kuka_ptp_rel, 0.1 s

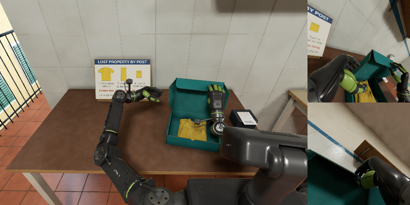R joints 68 27 -75 101 -53 -70 94, 626 -65 1079, 100 -2 -3, 3 0 100, 3, tips 16 43 122, 21 60 126, 4 63 126, -13 62 123, -30 57 110. L joints 69 43 -40 63 119 -64 22, 620 208 1038, -15 -94 -30, -99 16 -1, 61, tips 15 -9 124, 21 -85 125, 4 -85 125, -13 -86 122, -28 -88 109. Torso joints 294. Base. Camera -155 229 1572, 80 1 -60, 1 -100 -1

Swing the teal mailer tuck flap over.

R: PTP_REL {A1 1.22, A2 0.37, A3 0.88, A4 1.55, A5 4.87, A6 -0.12, A7 -2.60}
R: GRIP(0.0)
L: PTP_REL {A1 -0.09, A2 0.03, A3 0.01, A4 0.12, A5 0.00, A6 0.07, A7 0.00}
L: GRIP(60.9)
